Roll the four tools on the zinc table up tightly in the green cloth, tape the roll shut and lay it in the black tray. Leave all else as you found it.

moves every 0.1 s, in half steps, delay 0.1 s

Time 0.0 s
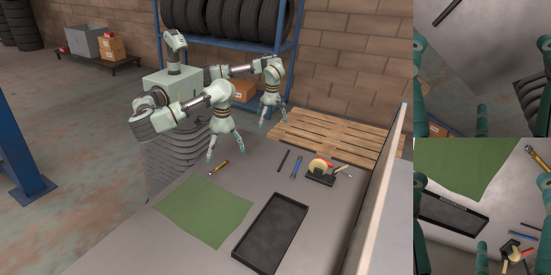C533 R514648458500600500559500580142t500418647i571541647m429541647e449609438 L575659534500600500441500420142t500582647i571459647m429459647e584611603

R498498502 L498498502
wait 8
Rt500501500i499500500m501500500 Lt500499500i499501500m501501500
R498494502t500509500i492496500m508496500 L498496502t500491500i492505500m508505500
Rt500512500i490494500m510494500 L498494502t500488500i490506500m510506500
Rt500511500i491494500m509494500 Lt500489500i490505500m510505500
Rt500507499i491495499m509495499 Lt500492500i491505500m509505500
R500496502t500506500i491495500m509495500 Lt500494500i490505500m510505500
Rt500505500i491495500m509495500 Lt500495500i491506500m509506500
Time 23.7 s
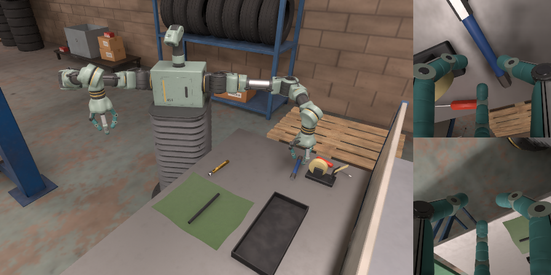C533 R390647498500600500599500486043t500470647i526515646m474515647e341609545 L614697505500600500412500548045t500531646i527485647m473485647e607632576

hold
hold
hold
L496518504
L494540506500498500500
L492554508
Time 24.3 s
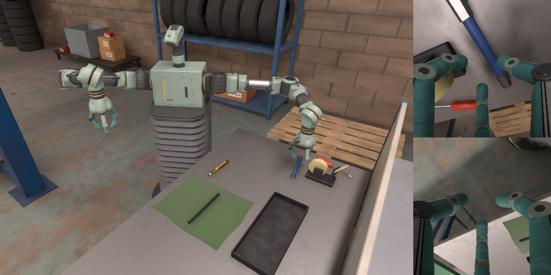C533 R390647498500600500599500486043t500470647i526515647m474515647e341609545 L613698505500600500412500548045t500531646i527485647m473485647e607632575

L494554506t500496500i496502500m504502500
L496548504t500495500i495502500
L498542504i496502500m504502500
L498526504t500496499i494503498m506503498
Lt500499500i499501500m501501500
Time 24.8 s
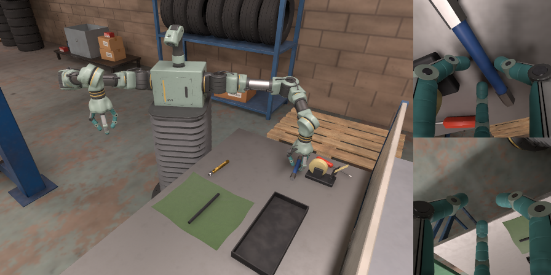C533 R390647498500600500599500486043t500470647i526515647m474515647e341609545 L612709506499600500412499547037t500526646i523487647m477487647e606633574

L498500502
Lt500497501i498501501m502501501
Lt500496500i497502500
Lt500495500i496502500m504502500
Lt500499500i496503500m504502500
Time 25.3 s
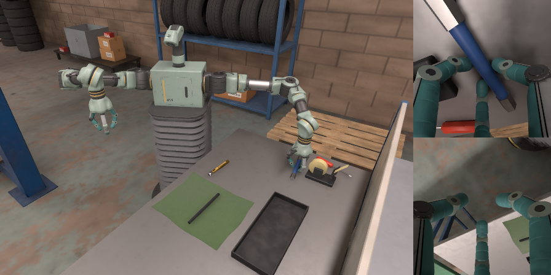C533 R390647499500600500599500486043t500470647i526515646m474515647e341609545 L612711506500600500412499547029t500523647i519489647m480489647e606633574

Li496503500m504502500
Li496503500m504503500
Li495503500m505503500
Li495503500m505503500
Lt500499499i495504499m505504499
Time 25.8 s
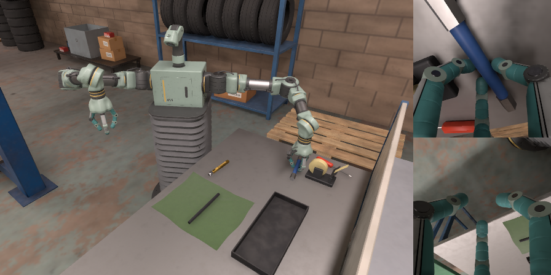C533 R390647498500600500599500486043t500470647i526515646m474515647e341609545 L612711506500600500412500547023t500523647i515491647m484491647e606633574

Li494504499m506504499
Li494504499
Li495504499m505504499
Lt500498499i495504499m501501499
Li495504499
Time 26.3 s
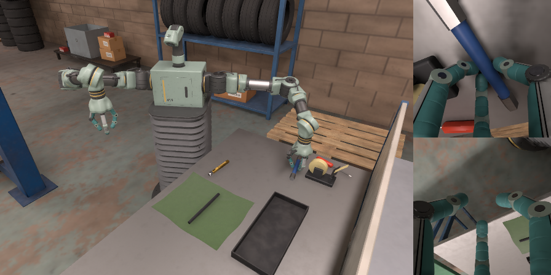C533 R390647498500600500599500486043t500470647i526515647m474515647e341609545 L612711506500600500412500547016t500525647i509493647m490493647e606633574

Lt500498499i495504499
Lt500494498i495504497m506504497
Lt500487495i487509491m514509492
Lt500481492i481513485m520512487
Lt500480491i481513484m518512487
Li481513485
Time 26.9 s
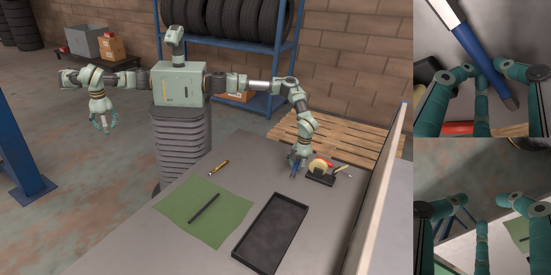C533 R390647498500600500599500486043t500470647i526515647m474515647e341609545 L612711506499600500412499547010t500525647i505495646m494495645e606633574

Lt500481492i482513486m518512487
hold
hold
L498470502
L494442500498500498500
L470420489498502496500
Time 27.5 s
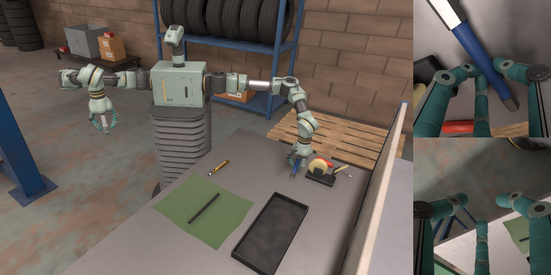C533 R390647498500600500599500486043t500470647i526515646m474515647e341609545 L612709506499600500412499547010t500524647i505495646m494495645e606633574

L440418473496502494500
L401432454496504492500
L373450438494504490500
L353470431494506488500
L347482427492506488500e472490396
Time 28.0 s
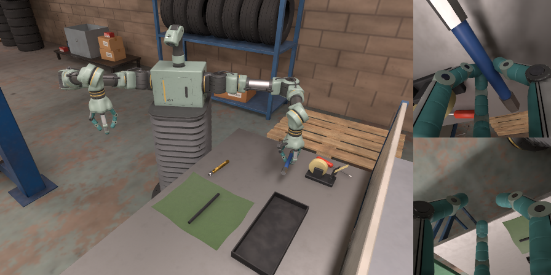C533 R390647499500600500599500486043t500470647i526515646m474515647e341609545 L596696498505600497413506549010t500524647i505495646m494495645e606632571

Re502498496 L345490427492506488500e464488387
L347492427492506490500e452486377
L345496429492506490500e440490371
L347496429492508488500e428490367
L345496429492508488500t500481491i483512487
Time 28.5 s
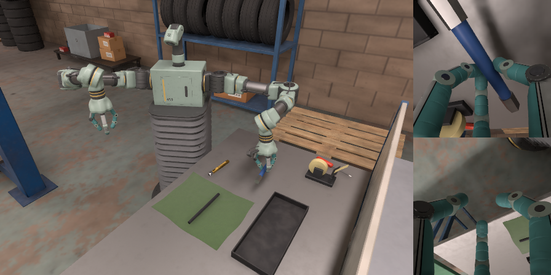C533 R390647498500600500599500486043t500470647i526515646m474515647e341608545 L564695482513599491416515552010t500524647i505495646m494495645e598630548

L347496427492508488500
L347494427492506490500
L347496429492506490500
L347496429492506488500
L347500429492506488500
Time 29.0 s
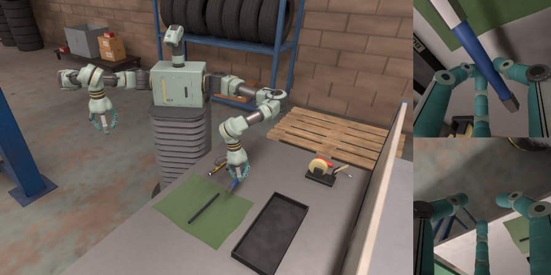C533 R390647498500600500599500486043t500470647i526515647m474515647e341608545 L533695466521597485421525555010t500524647i505495646m494495645e578628521

L347510429492506488500
L351520431492506488500
L367528440492506490500
L391532450492506492500
L429534467
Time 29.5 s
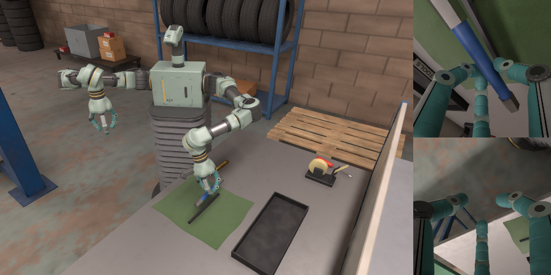C533 R389647498500600500599500486043t500470647i526515647m474515647e341608545 L502698451528594479425535557010t500524647i505495646m494495645e546629502

L462538483
L486538494
L496538500t500485494i487509491m513509491
L502528500t500495498i495503497m505503497
Lt500501500i501500500m499500500
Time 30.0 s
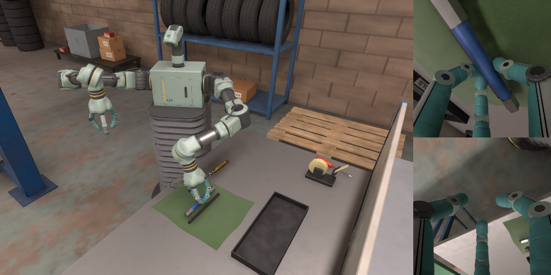C533 R390647499500600500599500486043t500470647i526515646m474515647e341608545 L495707447529593477427537557010t500524647i506495646m494495645e535634499

Lt500502500i501499500m498499500
Lt500502500i502499500m497499500
L500496504t500504500i503498500m497498500
Lt500505500i514493500m488494501
Lt500501500i513494500m488494501
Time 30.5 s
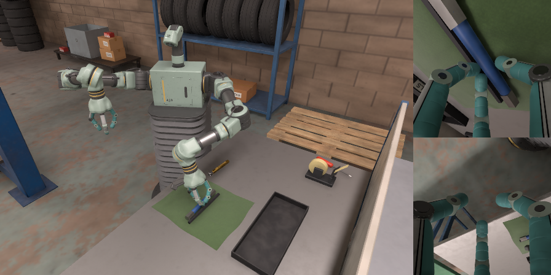C533 R389647499500600500599500486043t500470647i526515647m474515647e341608545 L495708447529593477427537557019t500529647i509493646m491493645e535636499

Lt500498500m490496501
Lt500495500
Li502499500
Lt500498500
Li501500500
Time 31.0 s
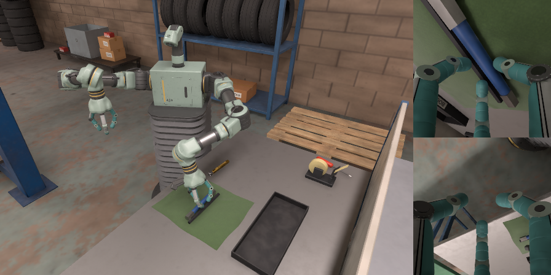C533 R389647498500600500599500486043t500470647i526515646m474515647e341608545 L494708447529593477427537557034t500525647i522487646m479488647e535636499

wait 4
L504498502
hold
hold
hold
L502496502
L502492502
L500470506e500494500
L500442510t500504500i504498500m496498500
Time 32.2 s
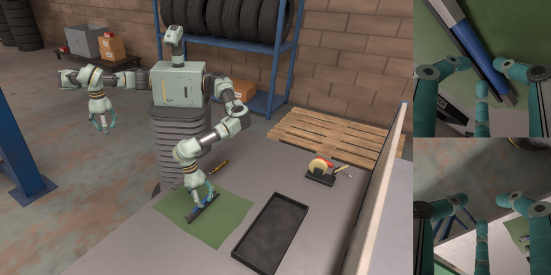C533 R389647498500600500599500486043t500470647i526515646m474515647e341608545 L495708447529593477427537557034t500525647i522487646m479488647e535636499

L516410518500496500500t500507500i506496500m493496500
L540390525500490502500
L567374533500484504500
L585368539500480506500
L599372542500478508500i501500500
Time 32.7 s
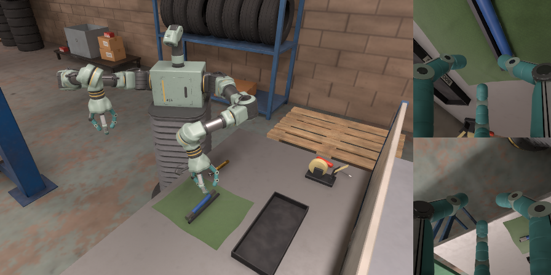C533 R389647498500600500599500486043t500470647i526515646m474515647e341608545 L501688451529593479423536553048t500532647i528484646m472484647e542625501

L609380546500476508500
L625402552500472508500
L635422558502468510500e609470572
L647450561502466510500e615496580
L651472565502464512500e614508588
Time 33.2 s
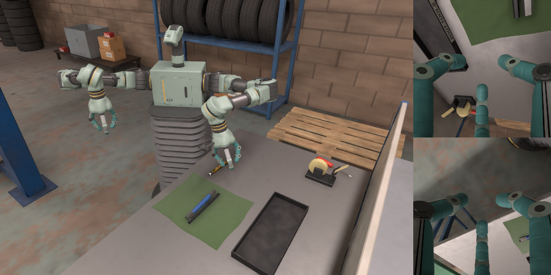C533 R390647499500600500599500486043t500470647i526515646m474515647e341608545 L526667462527595484412531537049t500532647i528484647m472484647e564611513

L655488565500464510500e610520594
L655494565500464510500e602522600
L655496565500466510500
L655496565500464510500
L655498567500464510500
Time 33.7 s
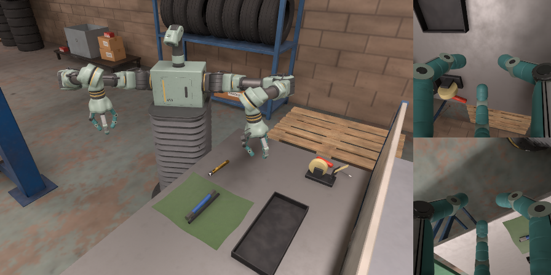C533 R390647498500600500599500486043t500470647i526515646m474515647e341608545 L559664475522597490403523513049t500532647i528484647m472484647e587614534

L655498565500464510500
L653498567502466512500
L653498565502466510500
L653498567500464510500
L653498565500464510500
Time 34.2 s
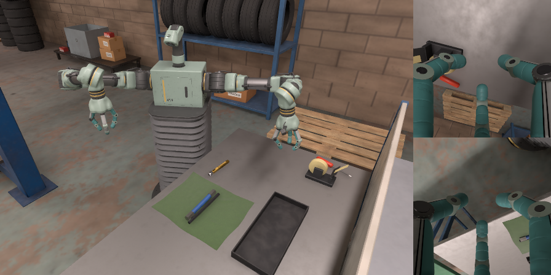C533 R390647499500600500599500486043t500470647i526515647m474515647e341609545 L591665488515599496402514488049t500532647i528484647m472484647e601622556

L653500567500464510500
L653506565500464510500
L649522565500466510500
L645542564500466510500
L633570560500470508500
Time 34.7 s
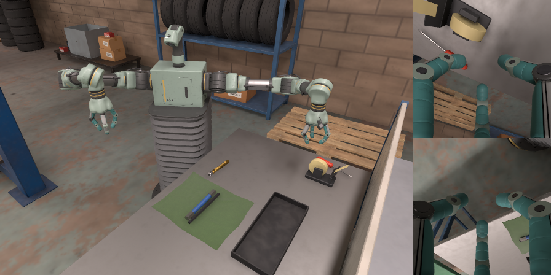C533 R390647498500600500599500486043t500470647i526515647m474515647e341609545 L623667502507600499407506463049t500532647i528484647m472484647e605628568

L621592554502472506500
L609610548500476506500
L597614542500478506500
L583604537498482504500
L565582529498486502500
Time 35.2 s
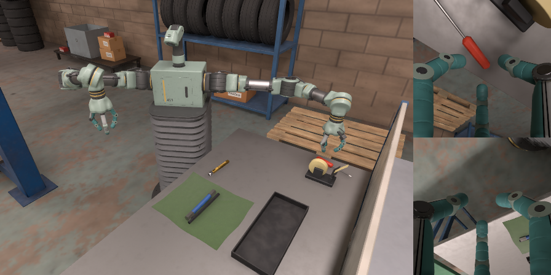C533 R390647498500600500599500486043t500470647i526515647m474515647e341609545 L648688512500600501416500446049t500532647i528484647m472484647e605631569

L540548517498490500500
L518520510
hold
hold
hold
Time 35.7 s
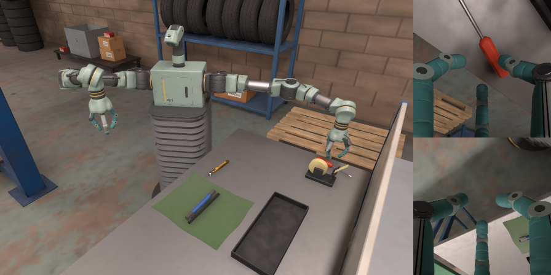C533 R390647498500600500599500486043t500470647i526515646m474515647e341609545 L655697515500600500419500441049t500532647i528484647m472484647e604631563

hold
hold
L494496502
L492494502
hold
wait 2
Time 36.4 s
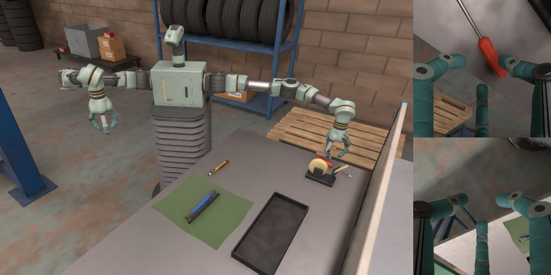C533 R390647498500600500599500486043t500470647i526515646m474515647e341609545 L654697515500600500419500442049t500532647i528484647m472484647e604631564

L492518500
L488540498
L486554498
L490552498t500495500i496502500m504502500
L494546500
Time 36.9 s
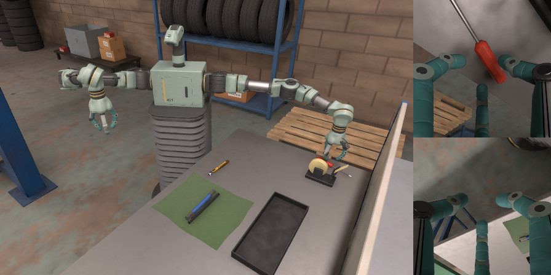C533 R390647498500600500599500486043t500470647i526515647m474515647e341609545 L653703514500600500419500442049t500532647i528484647m472484647e604632564

L496540502t500499500i499500500m501500500
L496526502t500495498i493504498m507504498
Lt500499500i498501500m501501500
Lt500495499i495503499m505503499
L498496504t500499501i499501501m501501501
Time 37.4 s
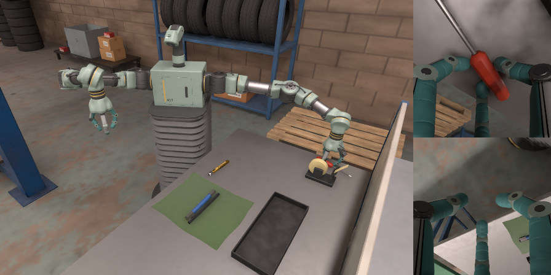C533 R390647498500600500599500486043t500470647i526515647m474515647e341609545 L653711514500600500419500441035t500526646i522487646m478487646e603634562

Lt500496501i497502501m503502501
Lt500496501i497502501m503502501
Lt500501500i496502500m504502500
L498498502i495503500m500500499
Lt500501499i497502499
